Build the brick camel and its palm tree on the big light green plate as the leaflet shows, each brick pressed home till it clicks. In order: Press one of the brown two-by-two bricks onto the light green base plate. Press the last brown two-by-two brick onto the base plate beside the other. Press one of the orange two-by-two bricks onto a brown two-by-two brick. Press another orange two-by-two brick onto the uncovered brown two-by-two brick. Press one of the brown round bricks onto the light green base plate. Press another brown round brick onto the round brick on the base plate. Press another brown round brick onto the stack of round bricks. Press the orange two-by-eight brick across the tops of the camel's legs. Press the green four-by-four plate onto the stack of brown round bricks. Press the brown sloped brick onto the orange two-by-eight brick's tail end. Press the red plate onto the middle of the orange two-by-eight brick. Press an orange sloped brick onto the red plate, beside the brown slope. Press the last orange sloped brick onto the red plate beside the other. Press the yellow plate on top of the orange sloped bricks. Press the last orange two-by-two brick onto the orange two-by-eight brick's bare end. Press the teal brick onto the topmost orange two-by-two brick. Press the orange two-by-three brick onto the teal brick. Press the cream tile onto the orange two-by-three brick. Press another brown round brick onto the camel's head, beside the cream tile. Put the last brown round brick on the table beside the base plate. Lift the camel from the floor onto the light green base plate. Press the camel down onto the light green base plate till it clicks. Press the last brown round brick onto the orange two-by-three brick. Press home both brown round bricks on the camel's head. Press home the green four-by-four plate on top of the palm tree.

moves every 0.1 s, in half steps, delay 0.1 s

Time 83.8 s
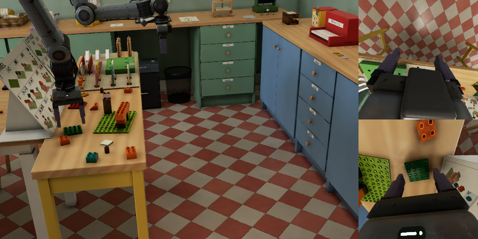C523 R396651593500600500404500472075e381514558 L476627754500600500508500400094e386580762

R501530501
R501518501
R500508500
hold
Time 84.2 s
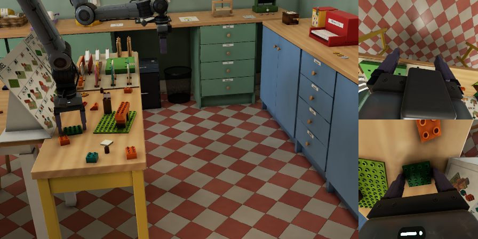C523 R396657593500600500404500472075e382520560 L476627754500600500508500400094e386580762

hold
R501500499500500500479
hold
hold
hold
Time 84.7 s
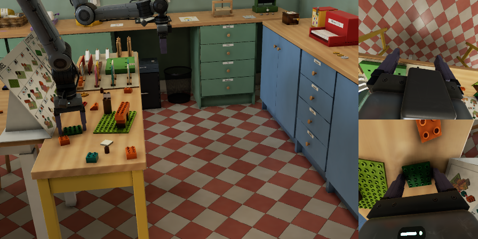C523 R396657593500600500404500472075e382520560 L476627754500600500508500400094e386580762

hold
hold
hold
hold
R501486504500502500500
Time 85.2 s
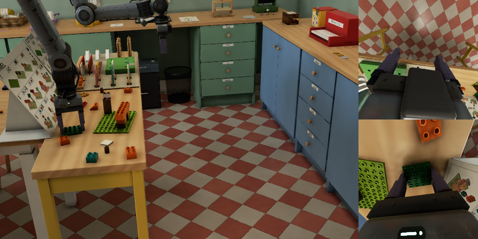C523 R396657593500600500404500472063e382520560 L476627754500600500508500400094e386580762

R507472510
R521460527500508500500
R534452548500514500500
R544450563500516500500
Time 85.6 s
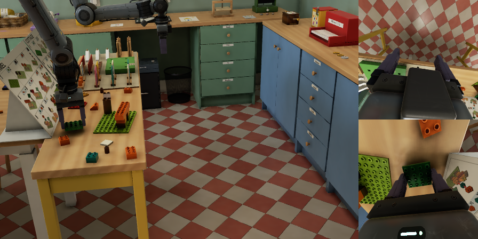C523 R398652596500600500403500475063e382517559 L476627754500600500508500400094e386580762

R551450570500518500500
R554452573499520501500
R556456575499520501500
R556464578500520500500e545540520
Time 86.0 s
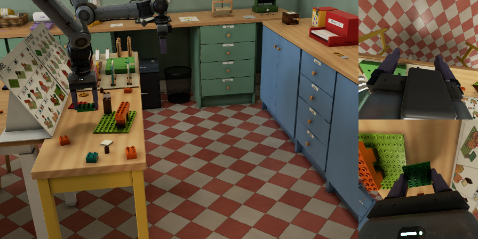C523 R409640611500600500401500489063e386518560 L476627754500600500508500400094e386580762

R553472575500520500500
R544492561500516500500
R533512544500512500500
R517526523500508500500
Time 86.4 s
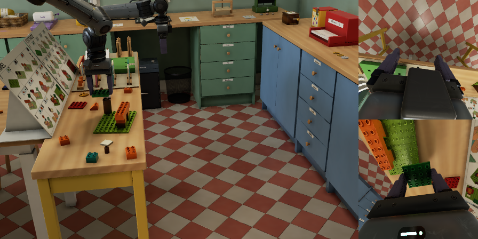C523 R421635627500600500400500503063e396528565 L476627754500600500508500400094e386580762

R506528508
R500518503
hold
R500500500
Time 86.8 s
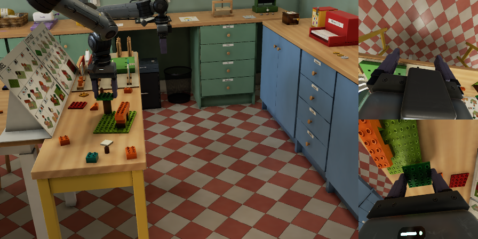C523 R423640630500600500400500507063e398533568 L476627754500600500508500400094e386580762

hold
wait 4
R500502500
hold
R500504500
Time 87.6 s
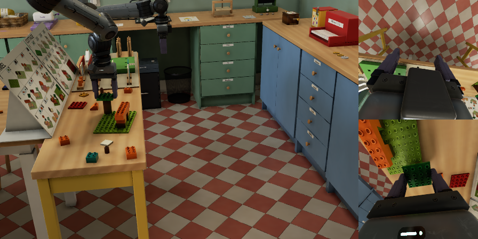C523 R423640630500600500400500507063e398533568 L476627754500600500508500400094e386580762

R500508500500502500500
R500514500
R500520500
R500520500
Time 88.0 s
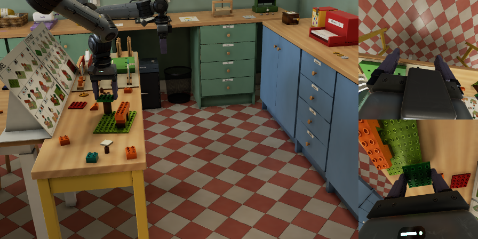C523 R423642630500600500400500508063e398534569 L476627754500600500508500400094e386580762

R500518500
R500512500
R500502500500500500500
hold
R500500500
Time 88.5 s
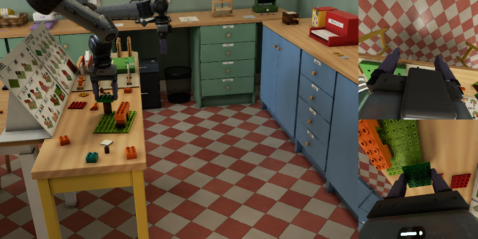C523 R423642630500600500400500507063e398534569 L476627754500600500508500400094e386580762

hold
hold
R500500500500500500510
R500500500500500500509
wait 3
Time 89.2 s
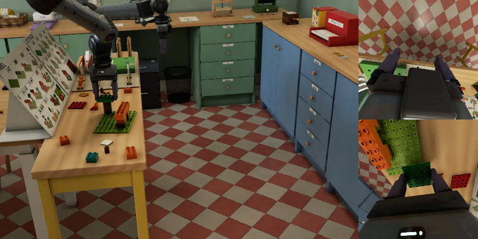C523 R423642630500600500400500507066e398534569 L476627754500600500508500400094e386580762

hold
R500494500
R500480500
R500468500
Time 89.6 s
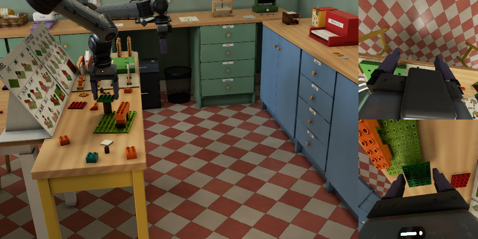C523 R423640630500600500400500507072e398533568 L476627754500600500508500400094e386580762

R500460503
R497466520499496501500
R493484544499492501500
R488502569500490500471
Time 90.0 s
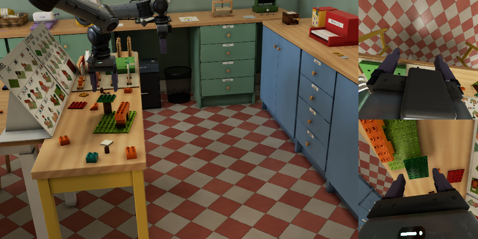C523 R423633633500600500400500505072e399532568 L476627754500600500508500400094e386580762

R485514586500488500500
R483522593500486500500
R485526598500484500500e546566576
R482530598500484500500
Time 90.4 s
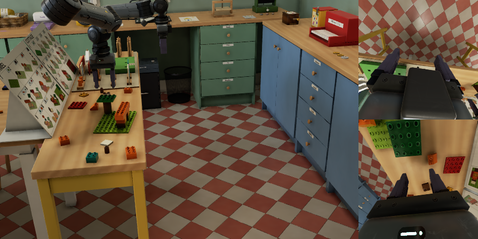C523 R419637655500600500400500494043e409548584 L476627754500600500508500400094e386580762

R484532596500486500500
R482534589500486500500e541540586
R485536581500486500500e539528580
R492534559500490500500e519526561
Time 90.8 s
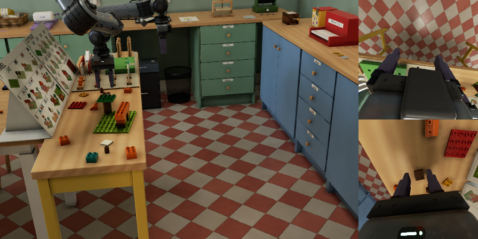C523 R415644673500600500401500484043e416557598 L476627754500600500508500400094e386580762

R493528535
R494518514500498500500
R499508504
hold
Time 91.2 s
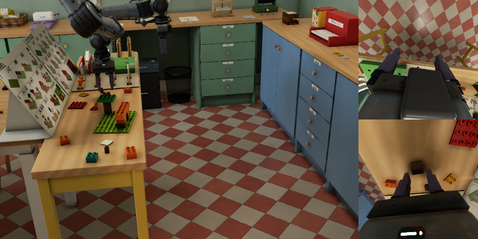C523 R414649680500600500402499480043e418561608 L476627754500600500508500400094e386580762

hold
hold
R500506500
R501514499
R500524500500502500500
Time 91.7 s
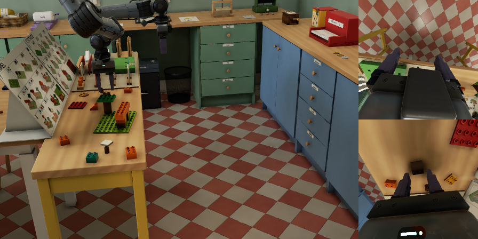C523 R414650680500600500402500480043e418561608 L476627754500600500508500400094e386580762

R500532500
R500528500
R500516500
R500508500
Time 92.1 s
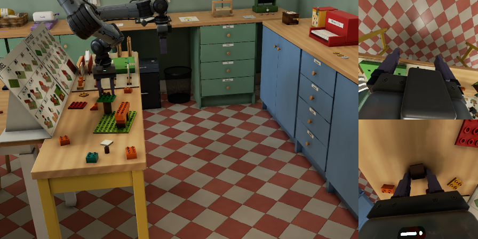C523 R414656680500600500402500481043e416563608 L476627754500600500508500400094e386580762

hold
hold
R500498500500500500479
hold
hold
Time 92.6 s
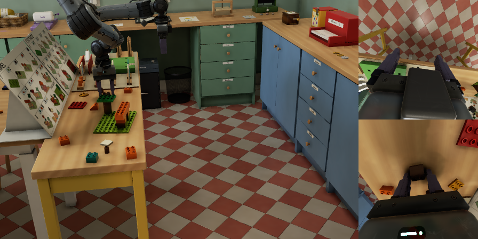C523 R414657680500600500402500481043e416563608 L476627754500600500508500400094e386580762

hold
hold
hold
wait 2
R500488500
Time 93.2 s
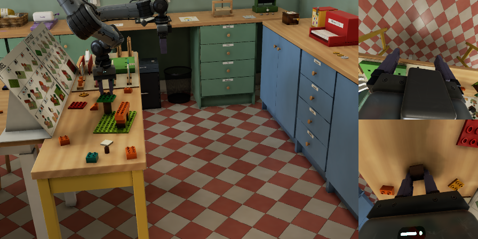C523 R414657680500600500402500481031e416563608 L476627754500600500508500400094e386580762

R501470496
R508450477500502500500
R513438456500504500500
R518442433500506500500
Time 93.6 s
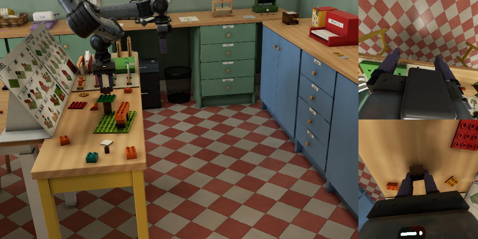C523 R415648677500600500402500482031e417561605 L476627754500600500508500400094e386580762

R524452416500508500500
R526464408499508501500
R528472407499508501500
R528476407500508500500e471434424
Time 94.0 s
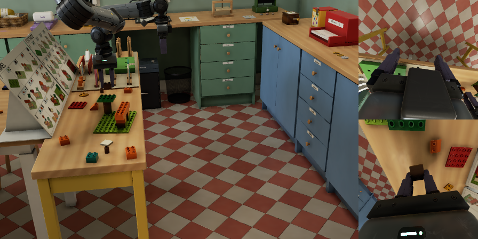C523 R421638658500600500401500488031e414550589 L476627754500600500508500400094e386580762

R528480404500508500500
R526484402500508500500
R526486402500508500500
R528486404500508500500
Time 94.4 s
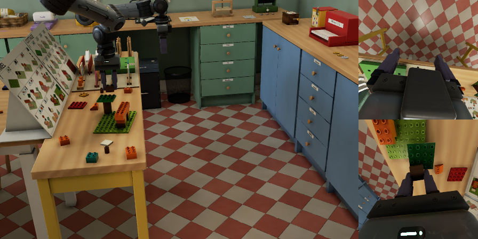C523 R427634636500600500400500494031e407536574 L476627754500600500508500400094e386580762

R529488402500510500500
R529492402500510500500
R528496401500508500500
R529500402501508499500
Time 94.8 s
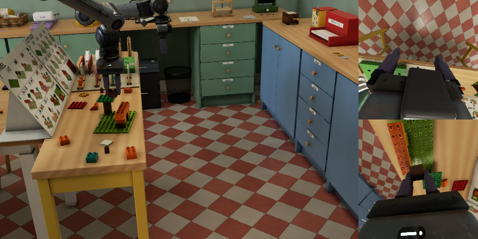C523 R433632614499600500400499501031e398524564 L476627754500600500508500400094e386580762

R529504405501508499500
R525516415500508500500
R518528433499506499500
R510530462499504499500
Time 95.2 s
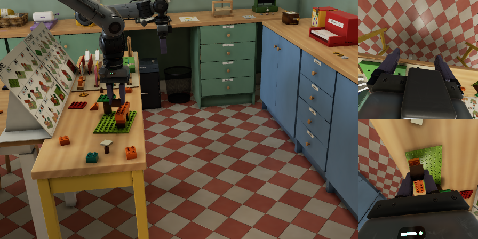C523 R440635593500600500400500507031e393517561 L476627754500600500508500400094e386580762

R504528487
R501516499
hold
hold
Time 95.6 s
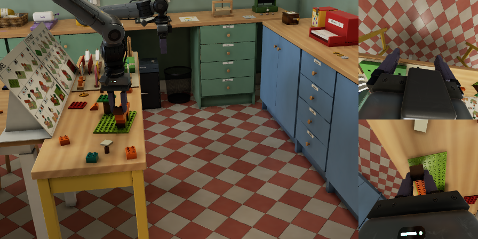C523 R440639591500600500400500508031e393519562 L476627754500600500508500400094e386580762

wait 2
R500502500
hold
R500500500
hold
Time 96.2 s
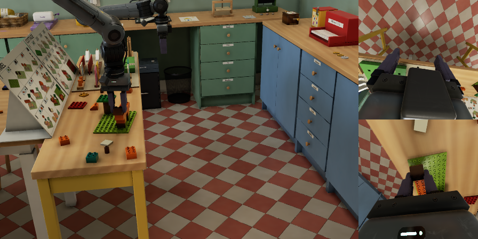C523 R440639591500600500400500508031e393519562 L476627754500600500508500400094e386580762

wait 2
R501500501
R501502501
hold
R500504500
R500508500
